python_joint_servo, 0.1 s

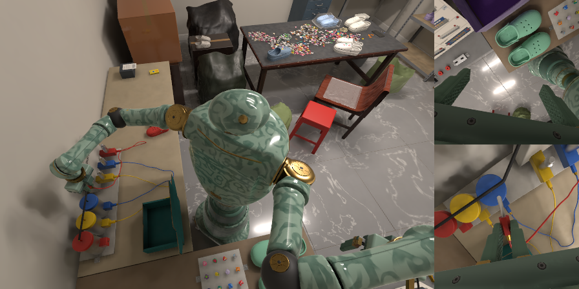R joints 52 69 -41 97 113 -125 128, 436 -480 1101, 5 -13 -99, -90 -43 1, 13. L joints 110 5 59 123 12 130 -3, 148 501 1306, 0 0 -100, 0 -100 0, 110. Torso joints 448. Base. Camera 421 176 1943, -48 -30 -82, -55 84 1
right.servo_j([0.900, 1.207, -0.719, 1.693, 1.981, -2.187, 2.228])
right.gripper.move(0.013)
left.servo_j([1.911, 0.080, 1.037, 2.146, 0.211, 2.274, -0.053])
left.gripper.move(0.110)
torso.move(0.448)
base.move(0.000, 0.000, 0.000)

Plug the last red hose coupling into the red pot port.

right.servo_j([0.896, 1.189, -0.723, 1.689, 1.963, -2.180, 2.224])
right.gripper.move(0.000)
